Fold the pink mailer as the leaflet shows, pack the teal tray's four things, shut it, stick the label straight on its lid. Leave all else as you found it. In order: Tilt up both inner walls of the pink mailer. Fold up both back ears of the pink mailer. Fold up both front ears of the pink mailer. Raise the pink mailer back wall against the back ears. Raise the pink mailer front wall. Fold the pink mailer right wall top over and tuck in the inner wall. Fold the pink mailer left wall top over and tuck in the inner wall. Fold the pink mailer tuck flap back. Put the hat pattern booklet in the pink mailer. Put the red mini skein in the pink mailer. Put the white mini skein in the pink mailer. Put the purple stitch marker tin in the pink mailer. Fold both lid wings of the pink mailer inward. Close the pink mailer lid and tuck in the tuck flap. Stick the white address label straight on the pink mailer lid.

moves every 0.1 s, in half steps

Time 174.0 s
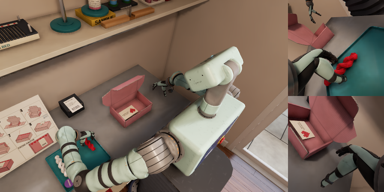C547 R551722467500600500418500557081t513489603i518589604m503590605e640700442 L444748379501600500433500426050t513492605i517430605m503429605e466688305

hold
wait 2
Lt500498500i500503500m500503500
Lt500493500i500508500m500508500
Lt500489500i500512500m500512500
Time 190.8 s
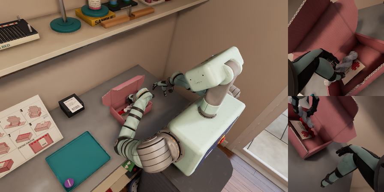C547 R551722468500600500418500557081t513489603i518589604m503590605e640700442 L506725437500600500568500427029t513483605i518441605m503441606e497704352

L494556497
L497570497e488502486
L498564496e490500490
L500552497e494500495
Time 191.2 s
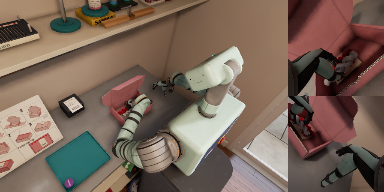C547 R551722468500600500418500557081t513489603i518589604m503590605e640700442 L505738437500600500568500427029t513483605i518441605m503441606e495704349

L500538497
L500524497
L500510497
hold
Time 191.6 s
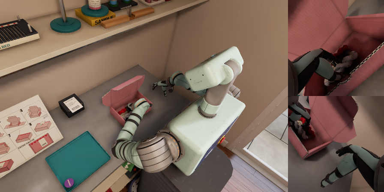C547 R551722468500600500418500557081t513489603i518589604m503590605e640700442 L505746437500600500568500427029t513483605i518441605m503441606e495705349

hold
hold
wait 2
L498496496
hold
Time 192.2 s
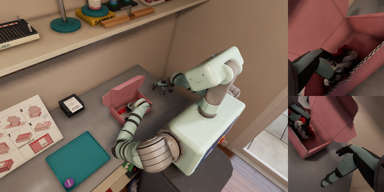C547 R551722468500600500418500557081t513489603i518589604m503590605e640700442 L505746436500600500568500427029t513483605i518441605m503441606e495705349

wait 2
Lt500494499i500504499m500502499
Lt499500500i500501500m500501500
Lt500501500i500499500m500499500
Lt500501500i500498500m500498500
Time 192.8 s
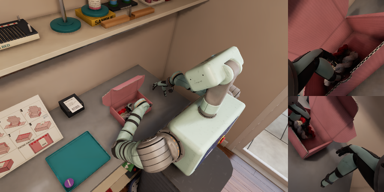C547 R551722468500600500418500557081t513489603i518589604m503590605e640700442 L505746436500600500568500427032t513485605i518441606m503440606e495705349

Lt500502500i500497500m500497500
Lt500502500i500497500m500497500
Lt500505500i500494500m500494500
Lt500503500
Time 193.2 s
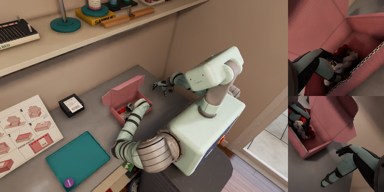C547 R551722468500600500418500557081t513489603i518589604m503590605e640700442 L505746436500600500568500427038t513487605i518437606m503437606e495705349

Lt500501500
hold
L500478497
L500446497
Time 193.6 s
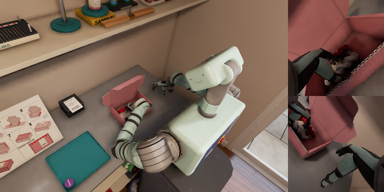C547 R551722468500600500418500557081t513489603i518589604m503590605e640700442 L505744436500600500568500427042t513488605i518433605m503433606e495705349

L500416494e500496508
L500396489e503494511
L481406471500502500500e483494495
L451440441500506500500e455498458
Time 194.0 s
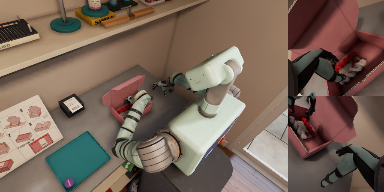C547 R552722468500600500418500557081t513489603i518589604m503590605e640700442 L503725434500600500568500426042t513488605i518433605m503433606e494704349

L429472417500510500500e441502423
L422488408500512500500e439498404
L423496403499514501500e440488394
L429500400499514501500
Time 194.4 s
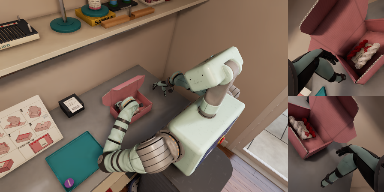C547 R551722467500600500418500557081t513489603i518589604m503590605e640700442 L487722415500600501561500421042t513488605i518433605m503433606e481703329

L435500400499516499500
L439498399499516499500
L439498399500516500500
L440498397499516501500
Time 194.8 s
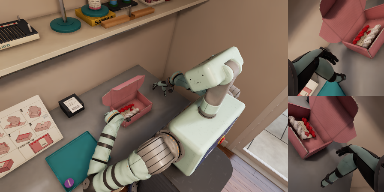C547 R551722468500600500418500557081t513489603i518589604m503590605e640700442 L473722393500600501550500414042t513488605i518433605m503433606e472695301

L440498397499518501500
L440498397500518500500
L443498397499516499500
L444498398499518499500
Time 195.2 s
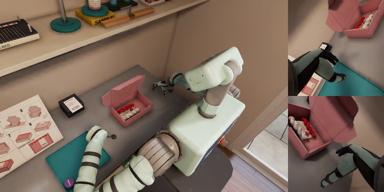C547 R551722467500600500418500557081t513489603i518589604m503590605e640700442 L462722373500600501540500408042t513488605i518433605m503433606e472677275

L444500398500518500500e517404423
L443500397500518500500e521406437
L443500397499518501500e520412453
L443500400499518501500e523430461
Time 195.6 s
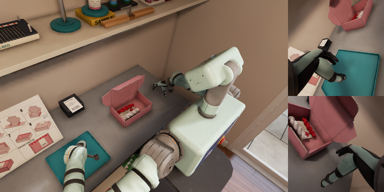C547 R551722467500600500418500557081t513489603i518589604m503590605e640700442 L449722351501600500527500404042t513488605i518433605m503433606e476656260

L443502400499518501500e529472469
L443506400499518501500e536510471
L452526411500516500500e531540482
L468558435500512500500
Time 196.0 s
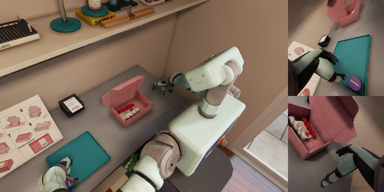C547 R551722467500600500418500557081t513489603i518589604m503590605e640700442 L435725327500600501513501401042t513488605i518433605m503433606e483657254

L483558465
L495530487
L503506500499502501500
hold
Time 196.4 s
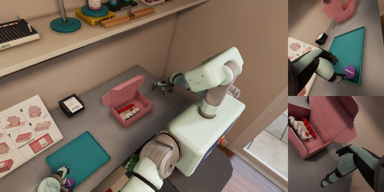C547 R551722467500600500418500557081t513489603i518589604m503590605e640700442 L432733322500600501510501401042t513488605i518433605m503433606e484664255

L504496501
L503510500t500505500i500495500m500496500
L504534504t500506500i500494500m500494500
L503544506
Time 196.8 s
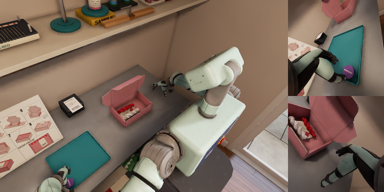C547 R551722467500600500418500557081t513489603i518589604m503590605e640700442 L433737322500600500510500400049t513491605i518430606m503430606e484667256

L503536503
L504526501
L503522500
L503518500
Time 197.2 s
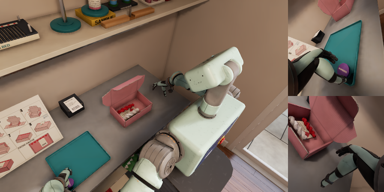C547 R551722467500600500418500557081t513489603i518589604m503590605e640700442 L433745323500600500510500400054t512494605i518427605m503427606e485672258

hold
hold
hold
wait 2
L504496501
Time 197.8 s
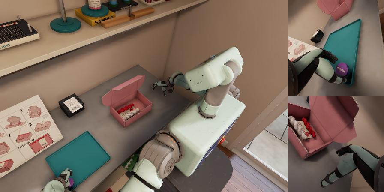C547 R551722467500600500418500557081t513489603i518589604m503590605e640700442 L433746323500600500510500400054t513494605i518427605m503427606e485673259

hold
hold
hold
L501504499
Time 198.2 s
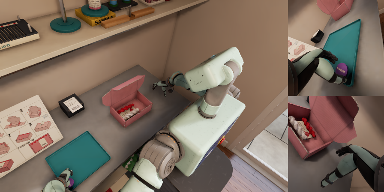C547 R551722467500600500418500557081t513489603i518589604m503590605e640700442 L433746323500600500510500400054t513494605i518427605m503427606e485673258

L501510499
L501514499
L500512500497500500500
L500506500
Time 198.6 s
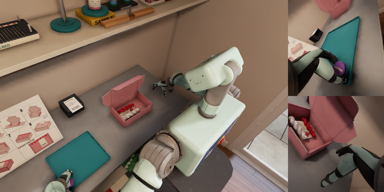C547 R551722467500600500418500557081t513489603i518589604m503590605e640700442 L433749323500600500510500400054t513494605i518427605m503427606e485676260

hold
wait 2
Lt500496500i500505500m500506500
Lt500490500i500511500m500511500
Lt500489500i500511500m500512500
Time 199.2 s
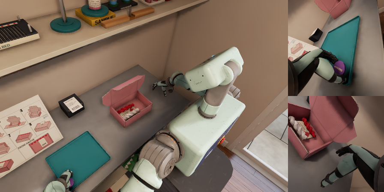C547 R551722467500600500418500557081t513489603i518589604m503590605e640700442 L433750323500600499510499400046t513491605i518432606m503432606e485676260

Lt500490500i500512500m500511500
Lt500500499i499501499m500501499
Lt500495499i499503499m500501499
Lt501489498i499504498m500501498
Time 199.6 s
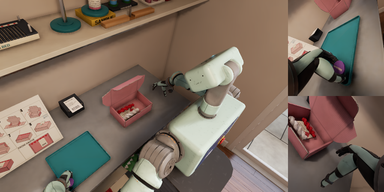C547 R551722467500600500418500557081t513489603i518589604m503590605e640700442 L433750323500600499510499400040t512490605i518437606m503437606e485676260

Lt501487498i500506499m500503499
Lt501489499
Lt501489499i500508499m500505499
L503480500
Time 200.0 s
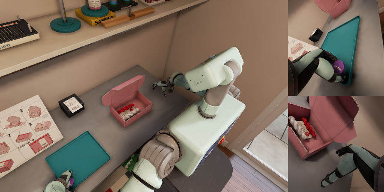C547 R551722467500600500418500557081t513489603i518589604m503590605e640700442 L433750323500600499510499400038t513487604i518436605m503437605e485676260

L503454500t500489499
L501422499
L503396500
L518398525500498500500
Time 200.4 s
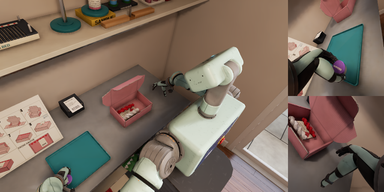C547 R551722467500600500418500557081t513489603i518589604m503590605e640700442 L433734323500600499510499401038t512488605i518437605m503437605e484664255

L537424562501494499500
L552452590501492499500
L560472603500490500500
L563482606503488500500
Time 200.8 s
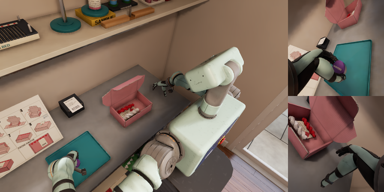C547 R551722467500600500418500557081t513489603i518589604m503590605e640700442 L443723340500600498516498401038t512488605i518437605m503437605e477652258

L563488606503490500500
L564492607501490499500e472578550
L563492606503488500500e479600560
L563494606503488500500e481600576
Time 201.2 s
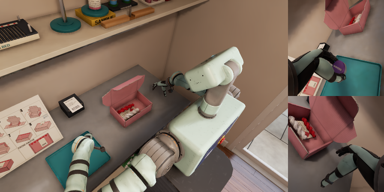C547 R551722467500600500418500557081t513489603i518589604m503590605e640700442 L456722363500600499524499403038t512488605i518437605m503437605e471666269

L563496606500490500500e482594593
L563494606500490500500
L563496606503488500500
L564496604503488500500
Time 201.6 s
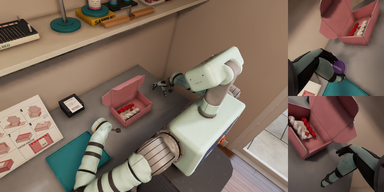C547 R551722467500600500418500557081t513489603i518589604m503590605e640700442 L468722384500600499531499405038t512488605i518437605m503437605e468685292

L563496603500490500500
L563496603500490500500
L564498601501490501500
L564498601503490500500
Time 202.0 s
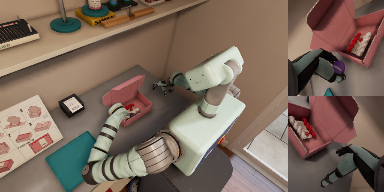C547 R551722468500600500418500557081t513489603i518589604m503590605e640700442 L483722410500600499540499408038t512488605i518437605m503437605e471696320

L564498601501488499500
L565498600500488500500
L567500598501490501500
L570502595503492500500e553488602
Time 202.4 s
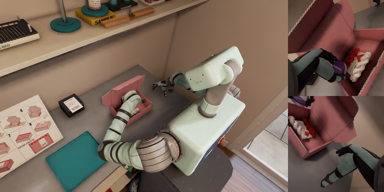C547 R551722468500600500418500557081t513489603i518589604m503590605e640700442 L497722433500600499548499412038t512488605i518437605m503437605e482698346

L574502591501492499500e543468601
L576504588501490499500e550464596
L578506587503490500500e568466588
L561504563503494500500e559474563
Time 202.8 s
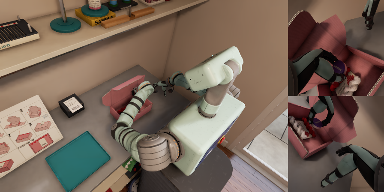C547 R551722468500600500418500557081t513489603i518589604m503590605e640700442 L515724453500600499554499416038t512488605i518437605m503437605e495691367

L529500527
hold
hold
hold
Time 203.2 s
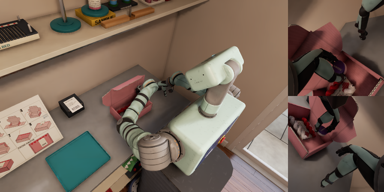C547 R551722468500600500418500557081t513489603i518589604m503590605e640700442 L518724457500600500554500416038t512488605i518437605m503437605e499689370

hold
L500500497
L498500496
hold
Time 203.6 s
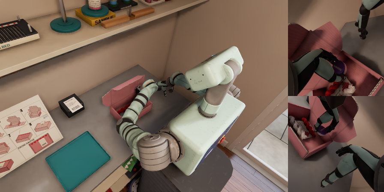C547 R552722468500600500418500557081t513489603i518589604m503590605e640700442 L518724457500600500554500416038t512488605i518437605m503437605e498690370

hold
hold
hold
L497528500
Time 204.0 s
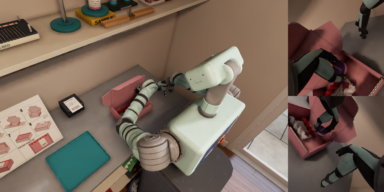C547 R551722468500600500418500557081t513489603i518589604m503590605e640700442 L518724457500600500554500416038t512488605i518437605m503437605e498690370

L496560504
L496572502
L499574499e510506498
L501564496e504498504
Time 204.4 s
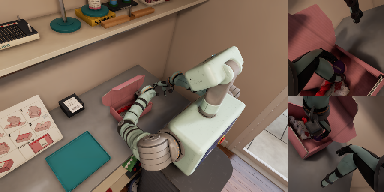C547 R551722468500600500418500557081t513489603i518589604m503590605e640700442 L517738458500600499554500416038t512488605i518437605m503437605e500691369

L501550496e500492508
L500536497e499492510
L500524497e500494508
L500510497
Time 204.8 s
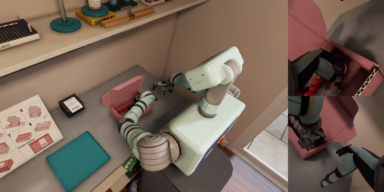C547 R551722468500600500418500557081t513489603i518589604m503590605e640700442 L517749458500600500554500416038t512488605i518437605m503437605e500690371

L500500497
L500496497
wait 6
Rt500505501i499490501m500494500 Lt500494500i500504500m501502500
Rt500511501i499484501m500488500 Lt499500500i500501500m500501500
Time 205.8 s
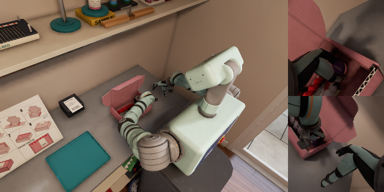C547 R551722468500600500418500557081t513490603i518587604m503589605e640700442 L517750458500600500554500416038t512488605i518437605m503437605e500690371

Rt500511501i500485501m500487500 Lt500501500i500499500m500499500
Rt500513500i500487500m500487500 Lt500501500i500498500m500498500
Rt500512500i500487500m500488500 Lt500502500i500497500m500497500
Rt500512500m500488500 Lt500503500i500497500m500497500
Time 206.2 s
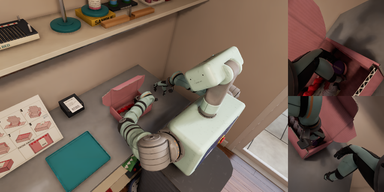C547 R551722468500600500418500557053t513505604i518568605m503573605e640700442 L517750458500600500554500416042t512490605i518435605m503435606e500690371

Rt500512500i500495500m500489500 Lt501507500i500492500m500491500
Rt500504500i500497500m500495500 Li500492500m500491500
Rt500503500m500496500 L500496497t501504500
Rt500499500i501500500m500501500
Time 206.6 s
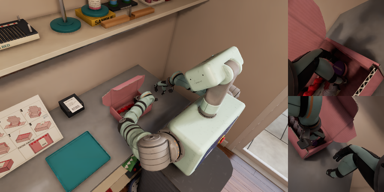C547 R551722468500600500418500557036t513514605i517562605m503563605e640700442 L517750458500600500554500416057t513496605i518427605m503426606e500690371

Rt500509499i500494499m500497500
Rt500502500i500499500m500499500
Rt500507499i500496500m500498500
Rt500499500i500503500
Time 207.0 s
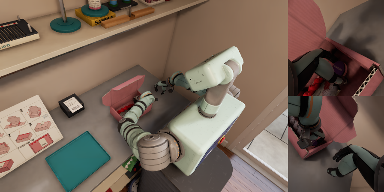C547 R551722468500600500418500557030t513518604i518559605m503562605e640700442 L517750458500600500554500416058t513496605i518426605m503425606e500690371

Ri500502500 L500478497
L500446497
R499492501506490503500 L501424496502510504500
R495482509513472507500 L504420493507526512500e457480493
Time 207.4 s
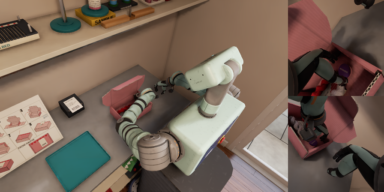C547 R551722468500600501417500556031t513518604i518561605m503561605e640699442 L517742458500600500553500416058t513496605i518426605m503425606e497689370

R493478513517462511500 L502422489512538517500
R492476514520458514500 L498424482512544519500
R492476514522456512500 L486434471512544519500
R493478516522458512500 L470452458512544519500
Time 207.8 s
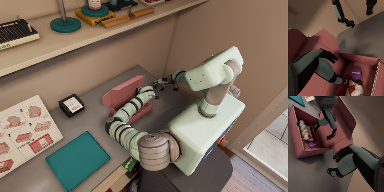C547 R549717472489598514404485525031t513518604i518561605m503561605e646694445 L516724454486598512522515404058t513496605i518426605m503425606e483684365

R493478516522458512500e514480511 L456468448512544519500e416468440
R491476516520458511500e510478512 L450480442512544519500e417464430
R491476516520456511500e508476518 L449486438512544519500e425462425
R493478516520456514500 L449488438512544519500e432456420
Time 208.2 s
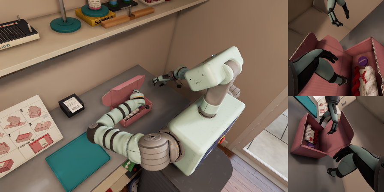C547 R547712476474594523403476490031t513518604i518561605m503561605e648689448 L506719443478594528486525404058t513496605i518426605m503425606e466677351

R495478517520458514500 L447488439512544519500e441450423
R495476517522458512500 L447486439512544519500
R492478517522456512500 L446488438512544519500
R492478517522456512500 L444488440512544519500
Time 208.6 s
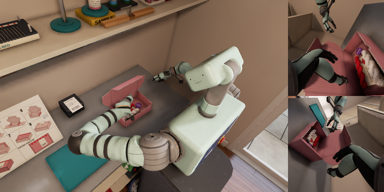C547 R545708481457587525415471456031t513518604i518561605m503561605e647686451 L495716431476586544452529417058t513496605i518426605m503425606e455665333

R492478517520456511500 L444488440512544519500
R492478517520456511500 L444488440512544519500
R494478519522458512500 L444488442510544518500
R494478519522458512500 L444486442510544518500
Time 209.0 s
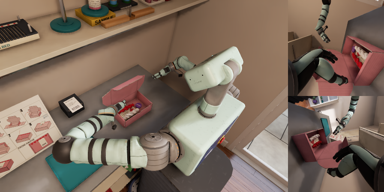C547 R543703485442578522437473427031t513518604i518561605m503561605e641685455 L483713419481578559424526441058t513496605i518426605m503425606e450651319

R491480519522456512500 L440482447513544518500
R486482517520458511500 L436476457512544519500
R484486518520458511500 L435468472512544519500
R479488516520458511500 L435458494512544519500
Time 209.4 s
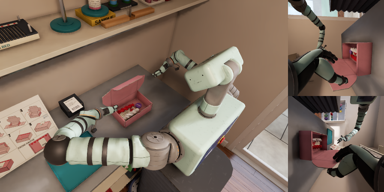C547 R539700489429570512467482407031t513518604i518561605m503561605e630683460 L471708410492570571406519471058t513496605i518426605m503425606e449639314

R476494513520458511500 L438454510511544521500
R475500509522458512500 L441456522511544521500
R475504506522458512500 L453470538512544519500
R473506505522458509500 L471492558512542519500
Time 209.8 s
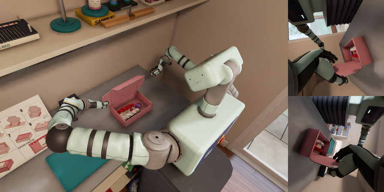C547 R534700491422563499496494400031t513518604i518561605m503561605e616679465 L459700414505563577400506502058t513496605i518426605m503425606e450636324

R479502502516468507500 L486504553510532515500
R492498500507486504500 L498502526
L503498503500502503500
hold
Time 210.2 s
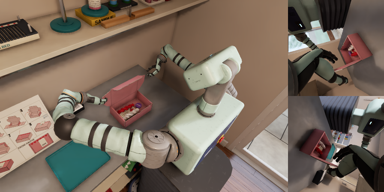C547 R530701492420559489515503401031t513518604i518561605m503561605e609676466 L457700423515560579402498521058t513496605i518426605m503425606e451639334

hold
hold
R499500499
R497500500 L501500501
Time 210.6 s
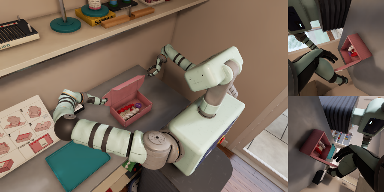C547 R530701492420559490515503401031t513518604i518561605m503561605e609677466 L457700423515560578402497520058t513496605i518426605m503425606e451639334

R497498500
R500496497
hold
hold
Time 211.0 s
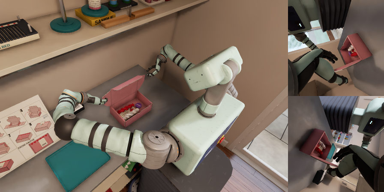C547 R530701492420559490514503401031t513518604i518561605m503561605e608676466 L457701423515560578402497520058t513496605i518426605m503425606e451639334

R491506492t500501500 L507506510t500499500i499502500m500502500
R480516486501500499500t500504500i500498500m500499500 L515516522t500494500i499508500m500508500
R477520484t500501500i500499500 L518520525501502501500t500489500i500512500m500512500
R477518484t500504500i500497500 L518520525t500489500i500511500m500512500
